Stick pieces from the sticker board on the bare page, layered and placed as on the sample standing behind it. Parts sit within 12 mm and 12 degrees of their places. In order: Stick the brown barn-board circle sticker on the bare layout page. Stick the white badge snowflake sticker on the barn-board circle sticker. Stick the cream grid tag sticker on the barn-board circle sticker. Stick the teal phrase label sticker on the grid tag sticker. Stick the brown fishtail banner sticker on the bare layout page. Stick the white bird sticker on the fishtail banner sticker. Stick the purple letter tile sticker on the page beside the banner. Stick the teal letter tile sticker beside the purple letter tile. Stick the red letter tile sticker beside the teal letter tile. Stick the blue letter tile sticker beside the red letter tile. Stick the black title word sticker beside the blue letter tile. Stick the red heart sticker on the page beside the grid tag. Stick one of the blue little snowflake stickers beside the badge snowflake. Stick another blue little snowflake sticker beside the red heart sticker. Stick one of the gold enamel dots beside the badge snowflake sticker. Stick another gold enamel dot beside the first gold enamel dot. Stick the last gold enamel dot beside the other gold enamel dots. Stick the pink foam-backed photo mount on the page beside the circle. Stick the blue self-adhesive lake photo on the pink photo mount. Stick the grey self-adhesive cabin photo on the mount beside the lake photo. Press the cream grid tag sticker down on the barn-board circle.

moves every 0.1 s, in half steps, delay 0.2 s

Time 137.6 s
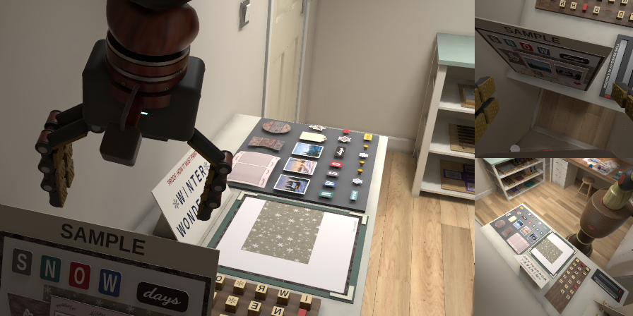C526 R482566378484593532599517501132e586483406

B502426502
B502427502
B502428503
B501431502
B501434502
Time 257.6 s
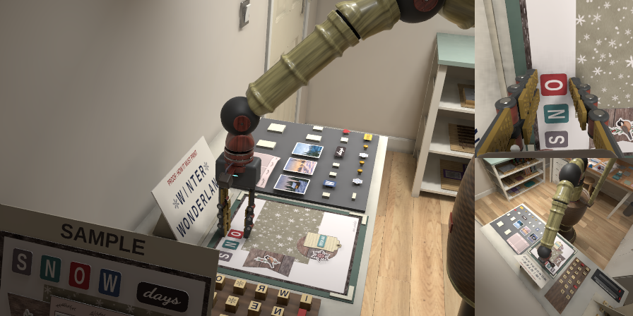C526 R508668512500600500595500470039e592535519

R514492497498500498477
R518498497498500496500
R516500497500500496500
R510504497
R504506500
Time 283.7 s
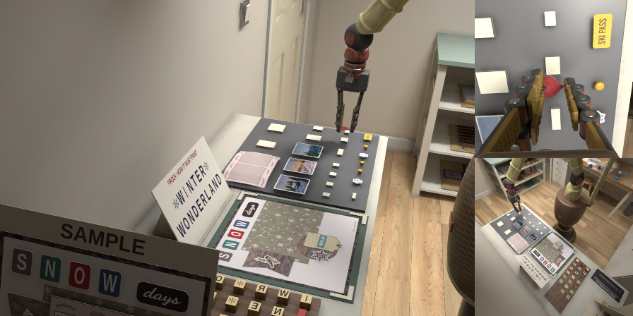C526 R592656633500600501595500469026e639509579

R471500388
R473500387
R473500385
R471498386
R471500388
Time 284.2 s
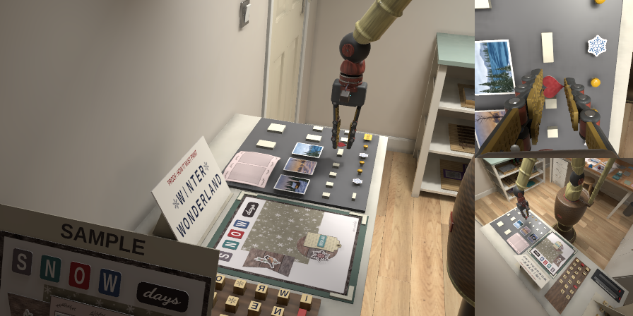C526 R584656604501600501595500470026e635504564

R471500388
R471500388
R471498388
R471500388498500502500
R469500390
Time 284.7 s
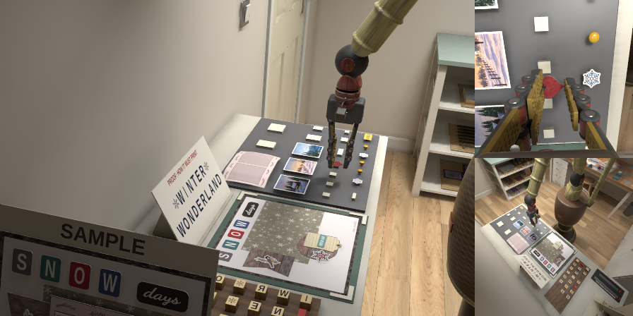C526 R576657574501600501595500470026e632502549

R469500390
R471502390
R471510392
R476528409
R482546429498498500500
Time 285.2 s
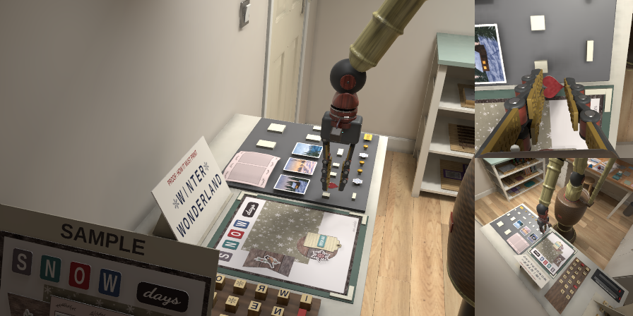C526 R568658544500600501595500470026e627503534

R489548457
R493538478498500502510
R500518494498500502506
hold
R502496502
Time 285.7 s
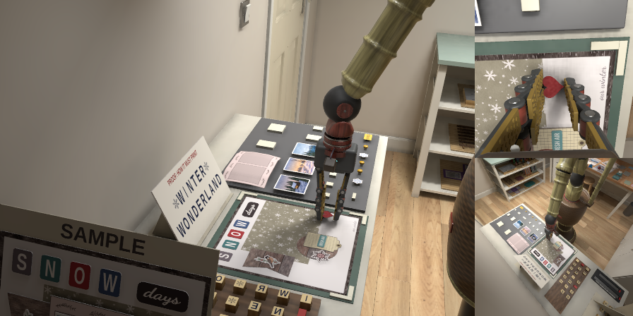C526 R564669530501600500596500471026e619510529

hold
hold
R500496502
R502490502
R502482502500502500491
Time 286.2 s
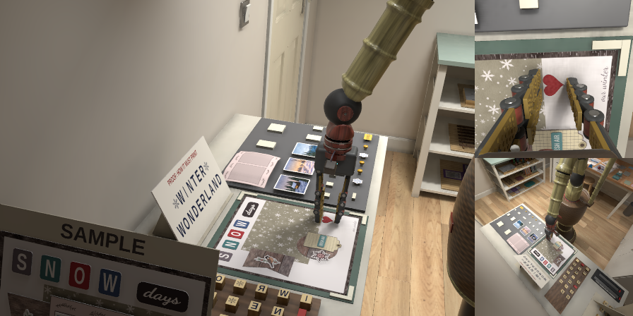C526 R564669530500600500596500471032e619510529

R506486500500500498500
R510494497500500498486
R512498497500500496500
R510498499498500496500
R508504500
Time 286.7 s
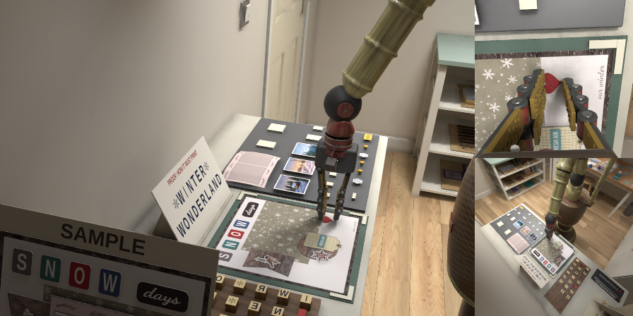C526 R565667530501600500596499471016e620509529

R506510502
R504508502
R502506500
R502502500
hold
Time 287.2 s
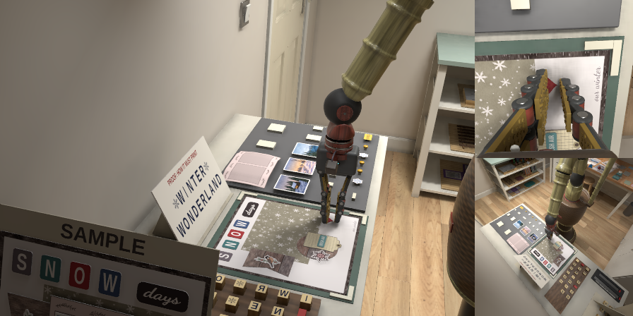C526 R566669530503600499596497471015e619510529

hold
R504482504
R507462510500500500523
R514436529
R523428551
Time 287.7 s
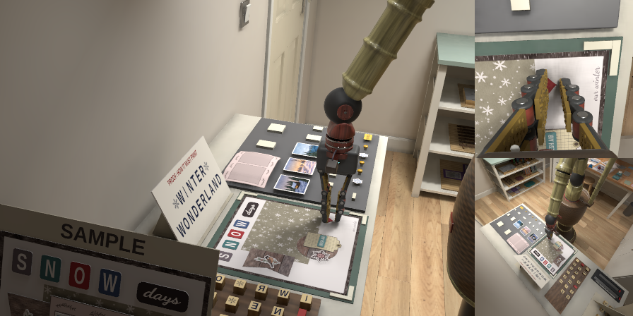C526 R567666531503600499596497471015e621508530

R533444574
R542470592
R546488601
R544494601502500500500
R546498601
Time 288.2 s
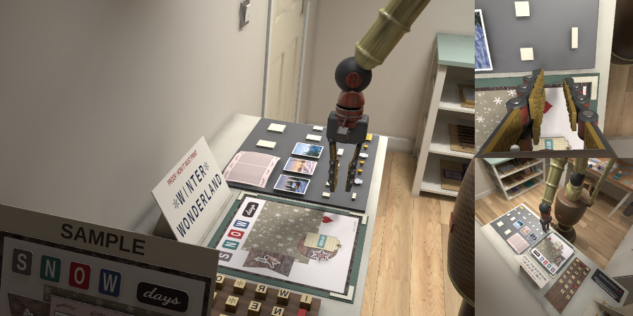C526 R575655550502600499596498471032e632500539

R546498601502500502500
R546498603
R546496603
R546498603
R546498603
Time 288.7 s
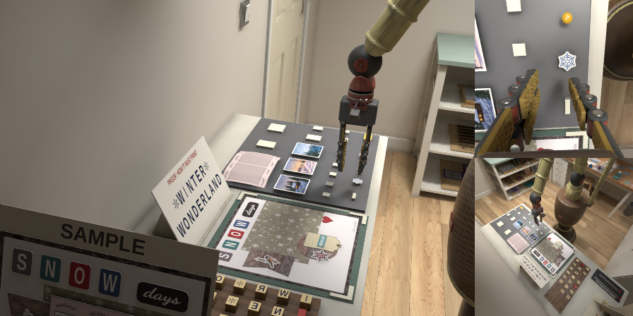C526 R587655577501600499596499470037e639499551

R546500603502500500500
R544502603e509508556
R544508599e505512556
R540512592504500500500
R533516572
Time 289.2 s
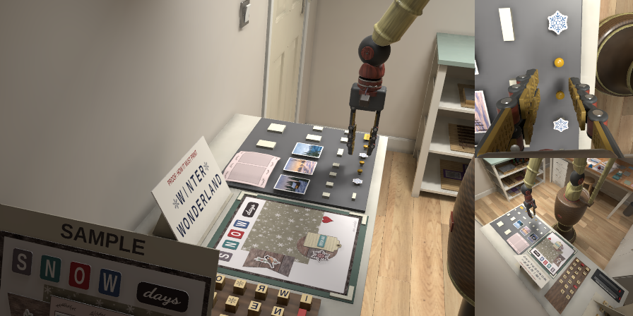C526 R598655603500600499595499470037e643500565

R523512551502502502500
R513506523
R504500506502500500500
hold
hold
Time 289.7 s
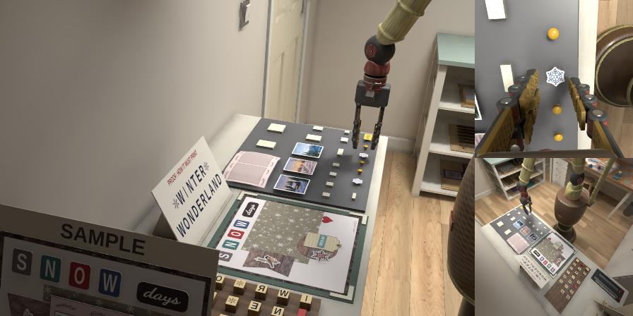C526 R603658615500600499595500470037e645503572

R502516500
R504532502
R504538502500498500500
R500530502
R502518498
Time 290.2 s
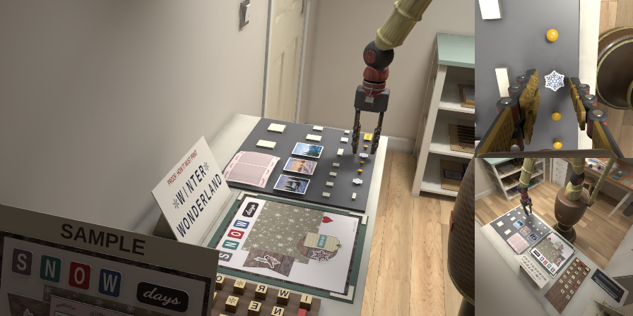C526 R603664616500600500595500470037e642507575

hold
hold
R502496498502500500485
R502496498
hold
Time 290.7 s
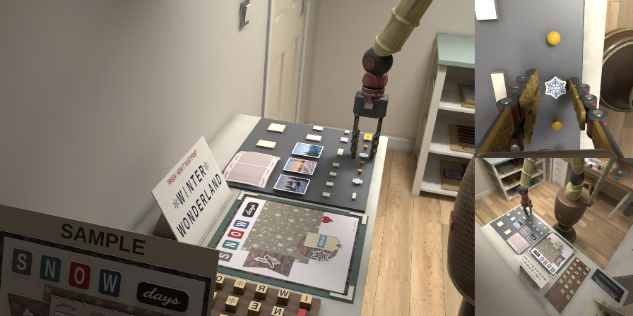C526 R603667616500600500596500471037e641508576

hold
hold
hold
hold
hold
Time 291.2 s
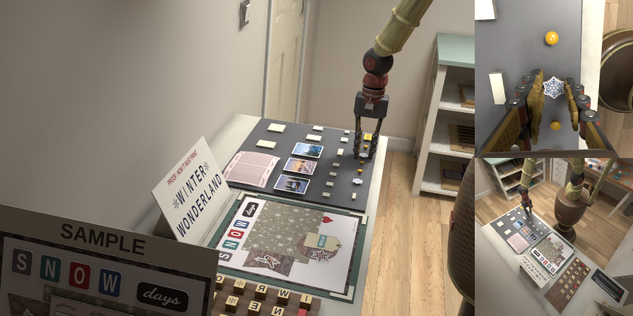C526 R603667616500600500596500471026e641508576

R502496498500500500496
R502484498
R502470498
R502458498
R502458498
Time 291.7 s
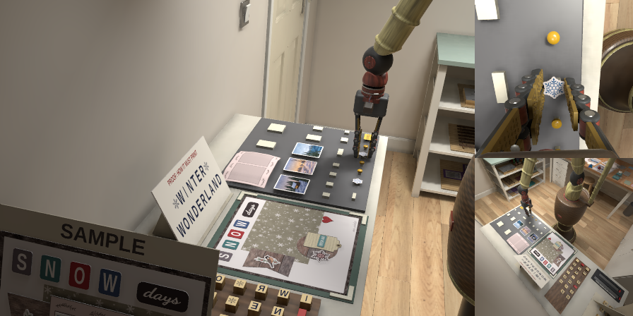C526 R603664616500600500596500471025e642507575

R500472498
R500488498
hold
hold
R497494484
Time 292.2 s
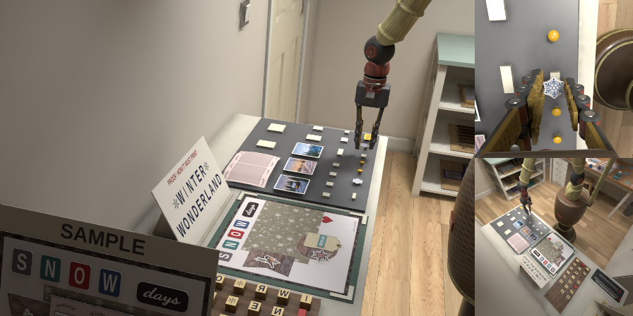C526 R603659616500600500596500471025e644503572

R490492467
R478488441
R469486422
R462486404
R460488396
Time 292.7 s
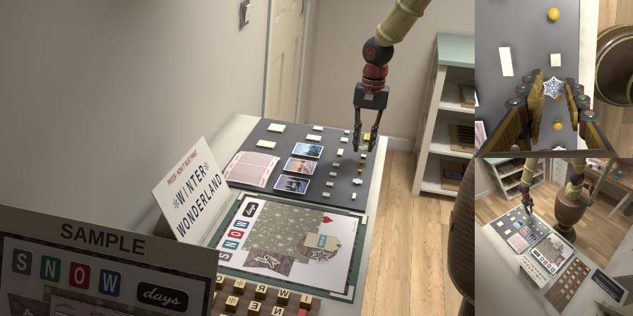C526 R599657605500600501596500471025e643501566

R459492392
R459496392
R459500392
R459500392
R457500392
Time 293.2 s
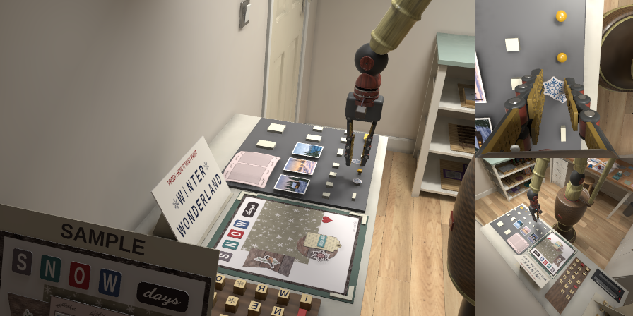C526 R588656577501600501596500471025e638499552

R457500392
R457500392
R459500392
R459500392
R459502394
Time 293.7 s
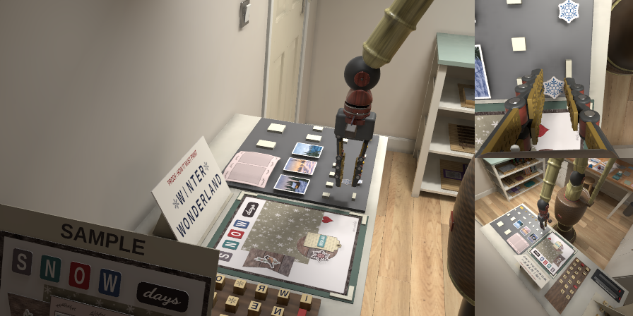C526 R576657549500600501596500471025e632500538

R457500394
R455500395
R455500395
R457500394
R457500392
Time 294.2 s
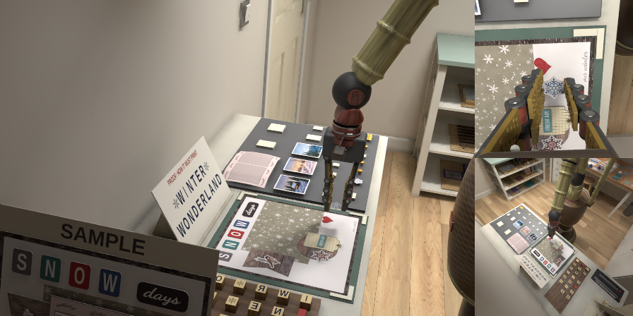C526 R565658521501600501596500471025e625503524

R457500392
R457502394
R458508398
R464528412
R472544432
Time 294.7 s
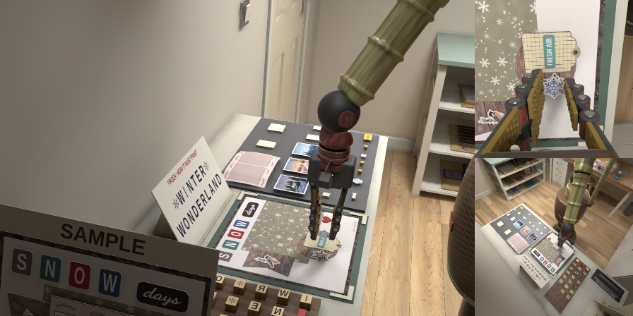C526 R554659492501600501596500471025e619509509

R483546459
R493536480498500502510
R500518494498502502506
hold
R502500500500500500500
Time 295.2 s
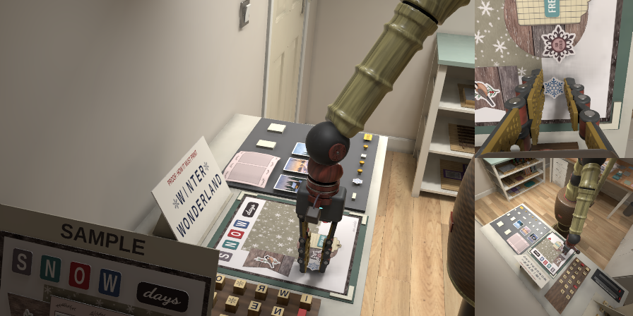C526 R550669482500600500595500470025e612517503

hold
hold
R500498502
R500492502
R500486502500500500490
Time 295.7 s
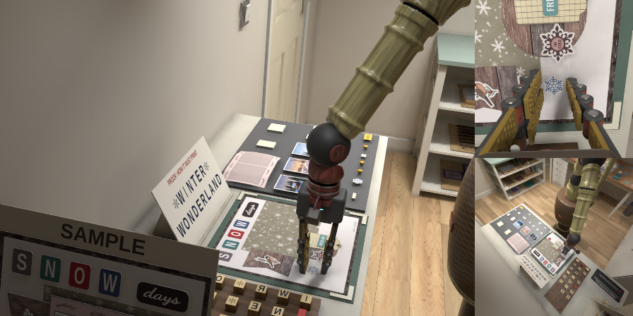C526 R550669482500600500595500470031e612518502

R506486500498500500489
R512492499498500498481
R516498499498500496500
R514500497500500494500
R508504500
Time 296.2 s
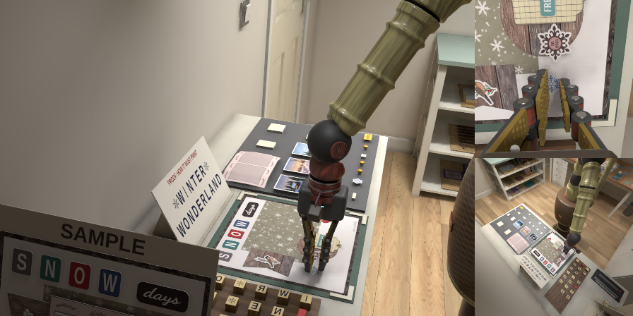C526 R551667481502600499595498470008e613517503

R504508500
R504508502
R504504502
R504506502
hold
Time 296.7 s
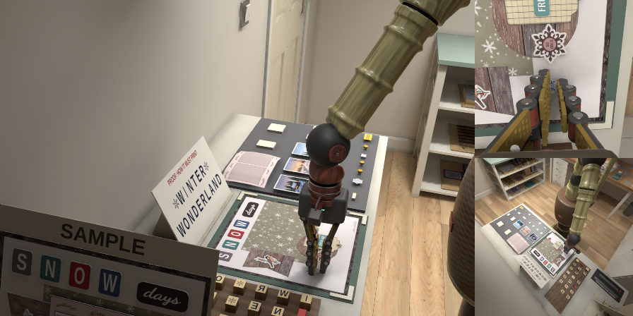C526 R552669481503600499595497470008e612518502

hold
R506486504
R509466511500500500529
R514440527
R521426547
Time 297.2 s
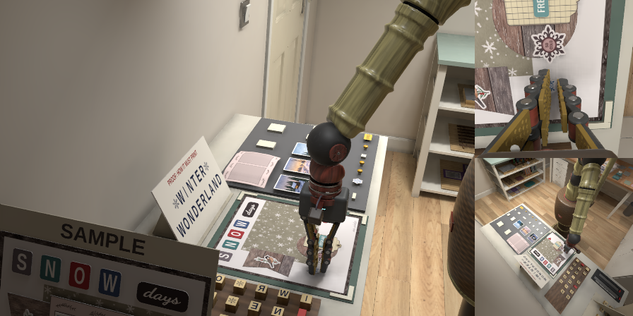C526 R552667482503600500595497470008e613516503

R530440570
R540466590500500500500
R544486599
R542494600
R544498599502500500500
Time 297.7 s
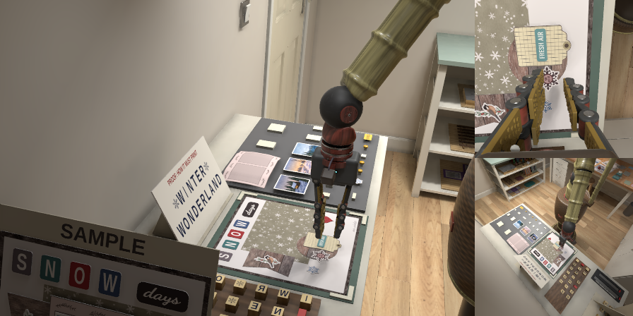C526 R560655500502600499595498470033e623504515

R544498599
R544496599
R544496601
R544498601502500502500
R542496602
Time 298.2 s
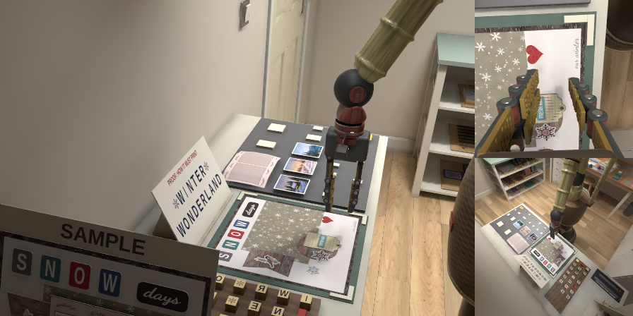C526 R571655526502600499595498470037e630500527

R542498600
R542498600
R542500602
R542502602
R542508596502500500500
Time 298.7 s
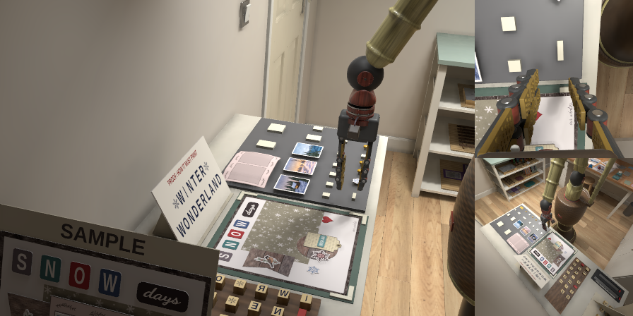C526 R581655553501600499595499470037e636498540

R540512590
R531514572502500502500
R521512551
R510506525
hold
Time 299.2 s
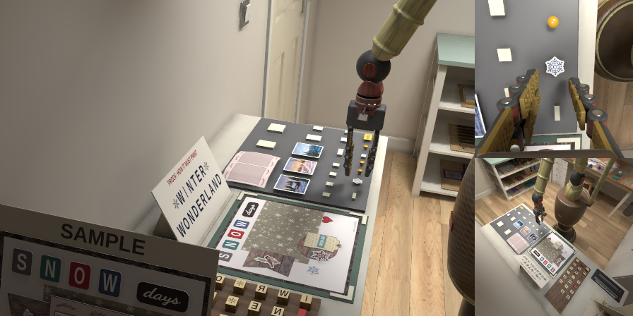C526 R590658573500600499595500470037e638499551

R500498500
R502498500502500500500
hold
hold
hold
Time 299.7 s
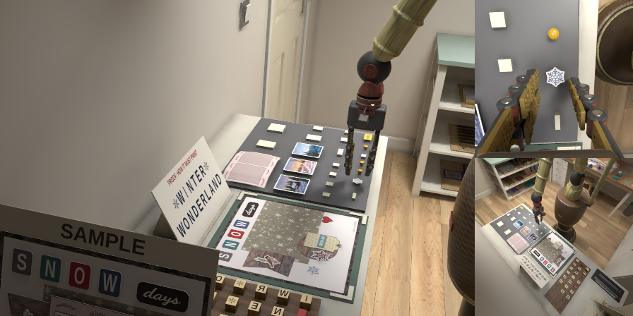C526 R590659574500600500595500470037e638499551

hold
hold
R502498502
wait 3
R504512500
R504528502
R504536502500498500500
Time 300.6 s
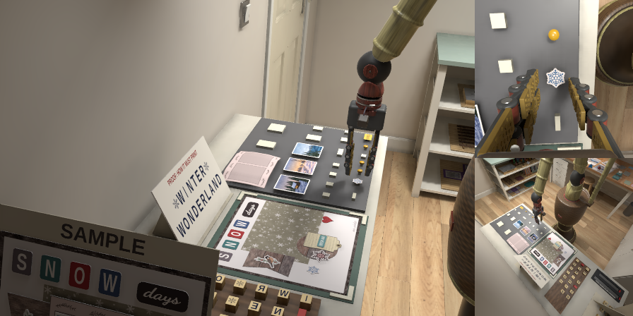C526 R590659574500600500595500470037e638500552

R504532502
R502518500
R504504500
hold
R502496500500500500486
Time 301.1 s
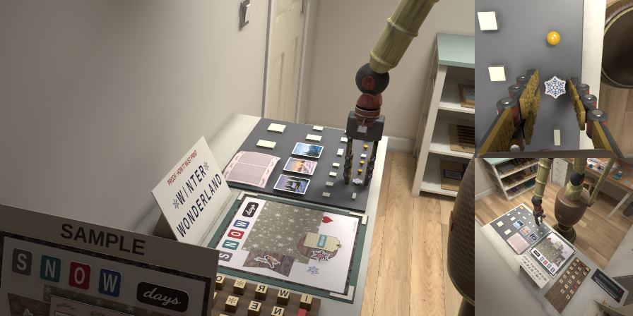C526 R590667575500600500596500471037e633504554

hold
hold
hold
hold
hold
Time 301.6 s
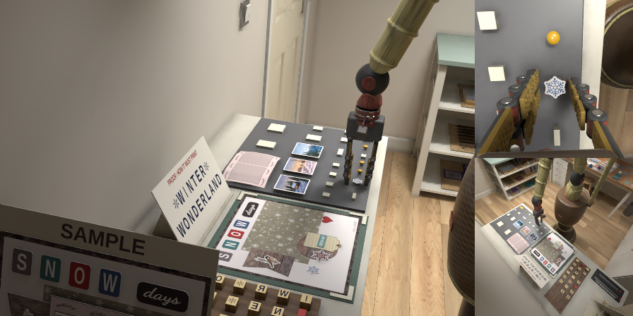C526 R590667575500600500596500471037e633504554

hold
hold
R502496500500500500496
R502484500
R502470500
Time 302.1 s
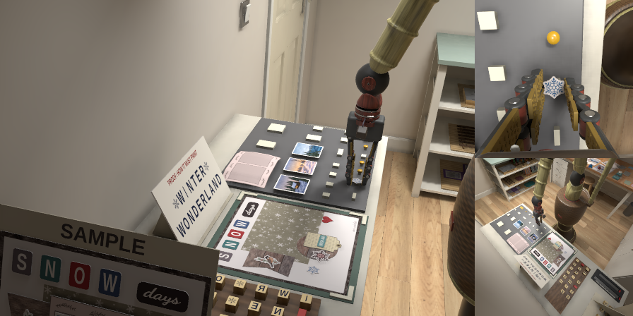C526 R590667575500600500596500471025e633504554

R502460500
R504458500
R502472502
hold
R500498500
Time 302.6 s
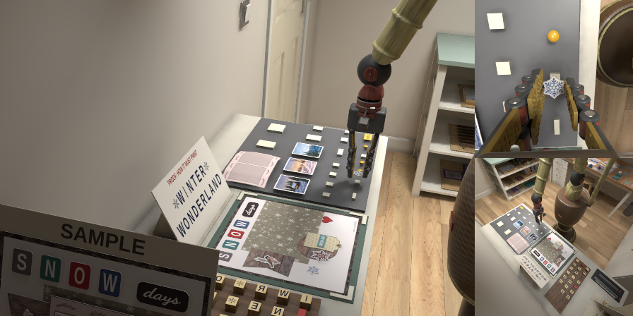C526 R591659575500600501596500471025e638499551

hold
R502496498
R497492488
R490486471
R481484445
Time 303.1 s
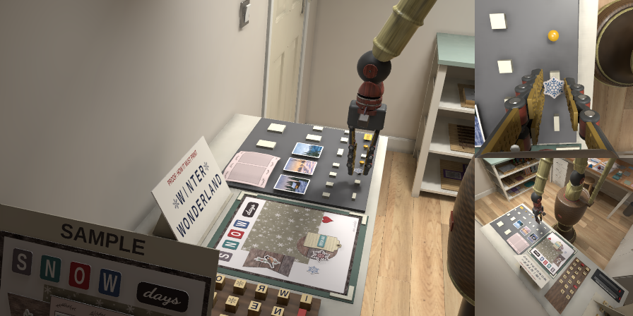C526 R590659574500600500596500471025e638499551

R473486424
R468492406
R463498396
R461504392
R461506392
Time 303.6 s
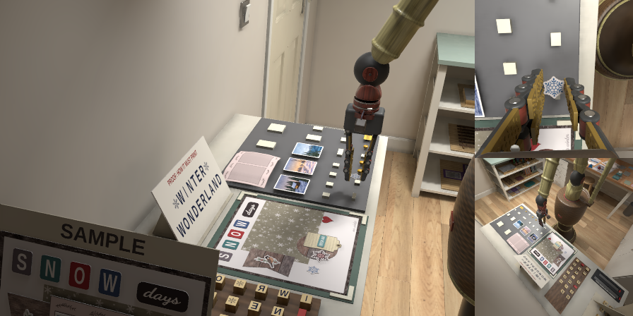C526 R585656559500600501596500471025e637498542

R461506394
R461510396
R469528414
R478548435
R490550463
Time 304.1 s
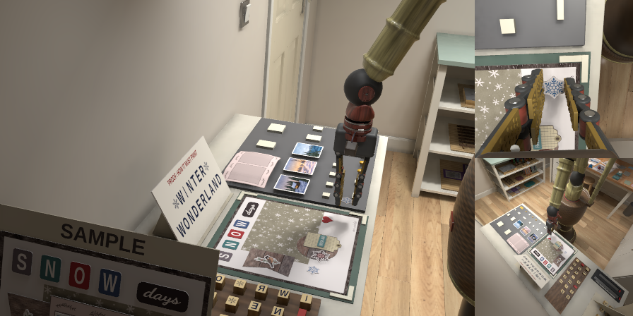C526 R573659528501600501596500471025e628502527

R495538484498500502510
R502520498498500502506
hold
hold
hold
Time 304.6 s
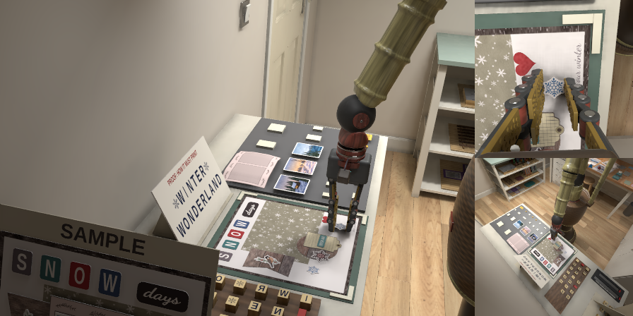C526 R570669521500600500596500471025e622508524

hold
hold
R502490502
R502484500500502500489
R506486500500502498500
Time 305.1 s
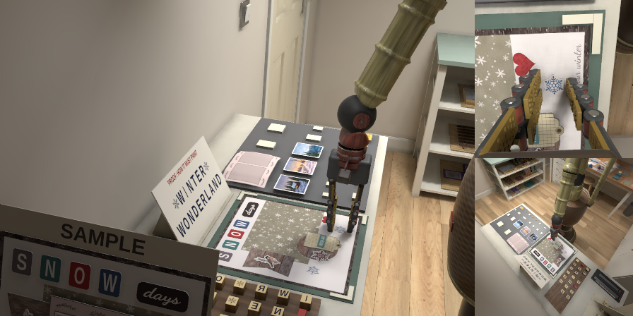C526 R571668521500600500596500471031e622508524

R512494497500500496481
R514498497498500496500
R514500497498500496500
R510504499
R506508502
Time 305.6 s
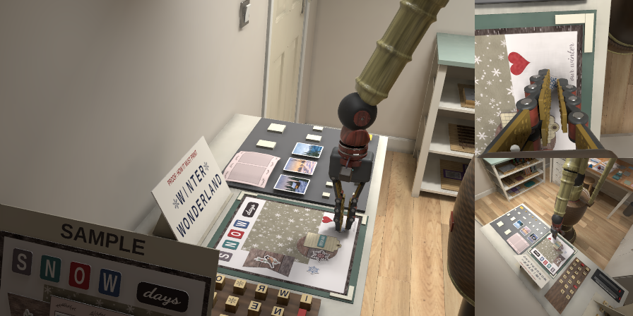C526 R573667520503600499595497470009e622507524

R504508502
R502506502
hold
hold
R504484504
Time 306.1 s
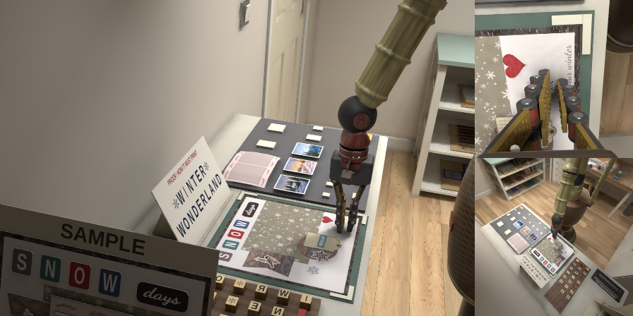C526 R573669520503600499595497470008e621508524

R507462512500500500514
R512438531
R519428551
R525442577
R532468594
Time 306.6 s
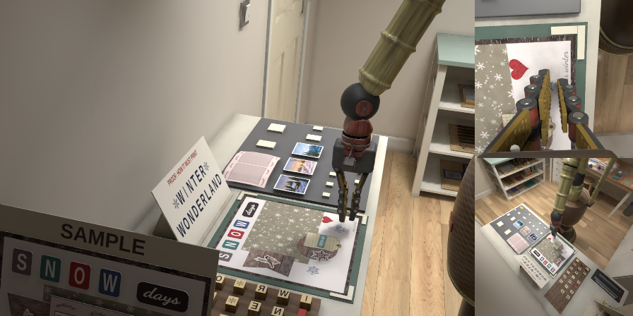C526 R575659526503600499595497470010e629501527

R535488604
R535494604502500500500
R537498604
R539498606
R537498606502500502500
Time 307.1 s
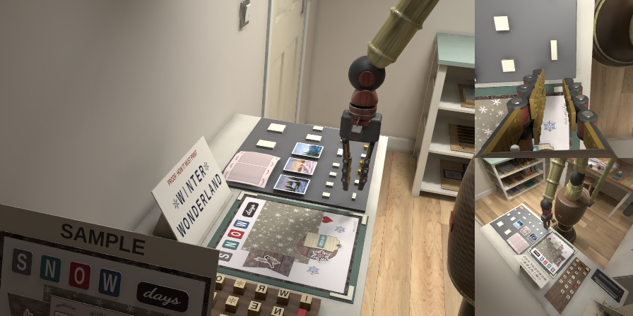C526 R583655552502600499595497470022e636497540

R537498606
R537498606
R537498606
R535498606
R535500606502500500500
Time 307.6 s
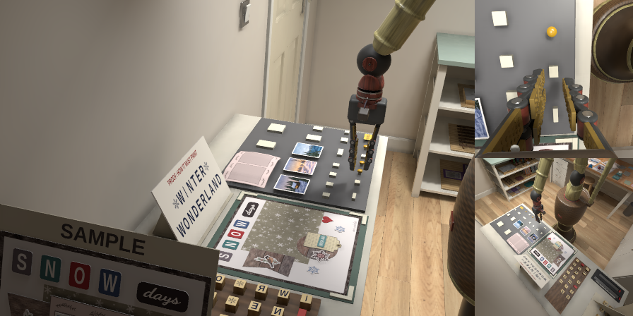C526 R592655579501600499595498470022e641498553

R535498606
R537498606
R537500606
R535502606504500502500
R534506602
